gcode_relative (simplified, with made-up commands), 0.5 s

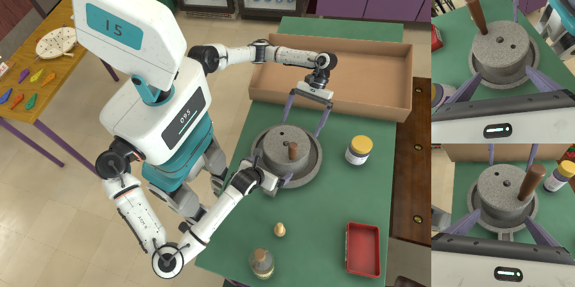R 392 98 97, 3 66 -75, 100 -4 0, 128. L 403 304 97, -3 -66 -75, -100 5 0, 128. Base. Camera 621 -327 1083, -41 35 -84, 83 54 -18

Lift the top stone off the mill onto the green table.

T1 G91 G1 X-0.2 Y34.9 Z-7.9
T2 G91 G1 X-3.8 Y-36.1 Z-8.5
